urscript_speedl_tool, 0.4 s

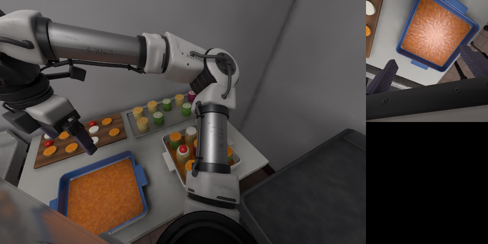R -260 267 206, 0 100 0, 93 0 -37, 110. Base. Head 22 45. Camera 509, 0 71 71, 100 0 0

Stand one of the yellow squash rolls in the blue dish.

speedl(in_tool([0.108, -0.010, 0.041, -0.01, -0.02, 0.06]), a=5)
rq_move(93)
set_base([0.001, 0.000, -0.001])
set_head([0.00, 0.00])
